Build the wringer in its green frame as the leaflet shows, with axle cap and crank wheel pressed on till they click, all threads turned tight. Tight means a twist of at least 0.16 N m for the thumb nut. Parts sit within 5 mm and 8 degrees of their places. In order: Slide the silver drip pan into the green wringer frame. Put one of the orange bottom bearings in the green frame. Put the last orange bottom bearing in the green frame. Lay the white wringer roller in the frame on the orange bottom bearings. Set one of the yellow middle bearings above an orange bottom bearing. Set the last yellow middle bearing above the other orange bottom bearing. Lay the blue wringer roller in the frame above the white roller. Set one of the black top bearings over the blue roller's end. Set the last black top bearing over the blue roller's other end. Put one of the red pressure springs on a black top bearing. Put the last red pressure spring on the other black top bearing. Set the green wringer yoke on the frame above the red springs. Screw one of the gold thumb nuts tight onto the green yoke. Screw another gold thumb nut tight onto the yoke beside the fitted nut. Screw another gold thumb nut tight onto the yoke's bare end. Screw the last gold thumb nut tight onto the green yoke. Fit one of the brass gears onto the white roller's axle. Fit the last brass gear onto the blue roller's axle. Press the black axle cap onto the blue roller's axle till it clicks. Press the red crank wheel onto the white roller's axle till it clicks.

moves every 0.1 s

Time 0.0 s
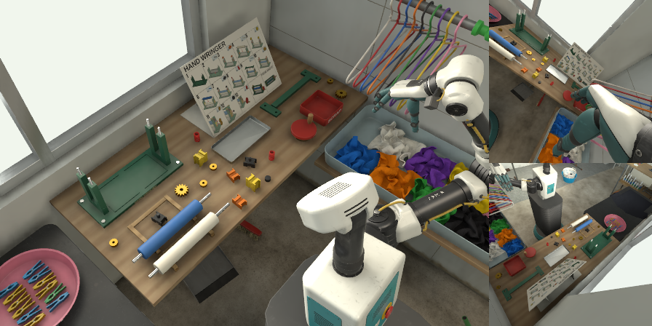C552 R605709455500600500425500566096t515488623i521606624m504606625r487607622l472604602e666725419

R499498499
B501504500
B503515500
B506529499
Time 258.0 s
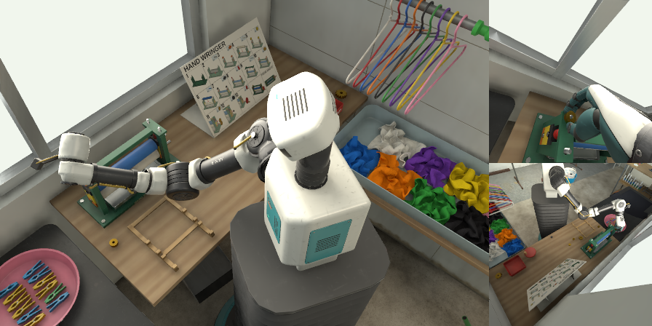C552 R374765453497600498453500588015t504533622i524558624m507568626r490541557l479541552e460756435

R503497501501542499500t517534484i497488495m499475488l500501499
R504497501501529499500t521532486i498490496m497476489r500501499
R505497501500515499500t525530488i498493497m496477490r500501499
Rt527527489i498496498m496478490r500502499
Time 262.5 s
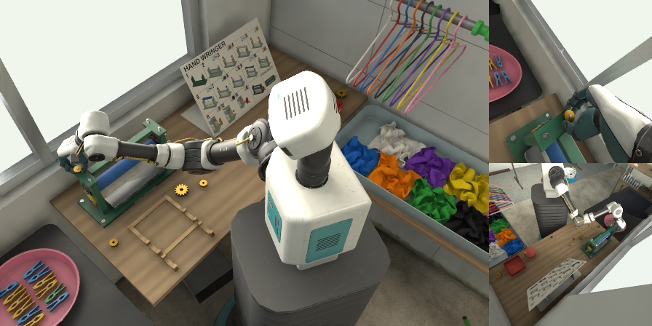C552 R376765454500600498402501521018t515531623i524563624m505564624r490540562l479539556e469757458

R501497499500519500500t504532485i497485495r500500497l500500498
R500497499501533500500t505536483i497483494m500482492r500500497l500500498
R500497499501545500500l500500498
R500497500501552500500t510536482i498485494r500501498l500501498
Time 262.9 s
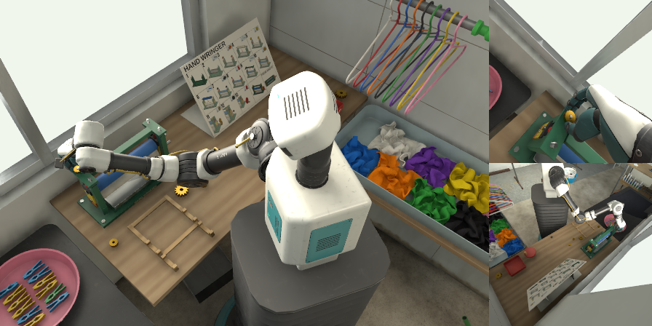C552 R375765453499600498419500559017t507532623i523561624m508566625r490540558l479540553e465759445

R501498501501554500500t514536482m497479490
R502498502501550499500t514535483i498489496
R503497503501542499500t516534483i498491496m497477489r499501499l500501499
R504497502501529500500
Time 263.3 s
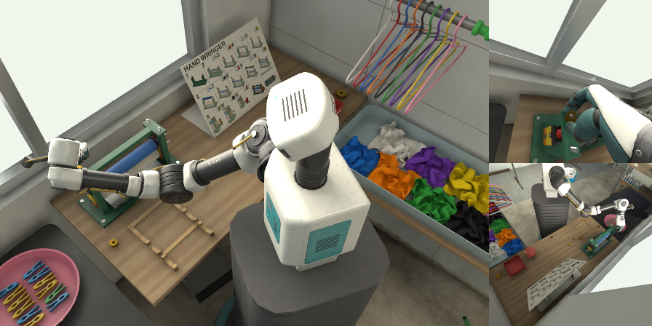C552 R374765453498600499474500596015t505533622i525559624m506567625r490541557l479541552e455751430

R504497501500514500500t519534483r500501499l500501499
R503497501500505500500
Rt521534483i496489495r500502499
Rt522534484i496489496
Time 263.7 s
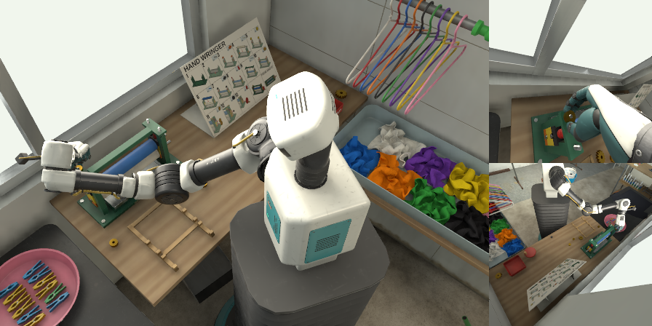C552 R374765454497600500485500599015t505533622i525559623m508567625r490542556l478542551e454749428

Rt516526491i497492497m498483493
Rt506509498i499497499m499494498r500499500
Rt492500499i501501500m500501500
Rt493498499i501503500m500503500
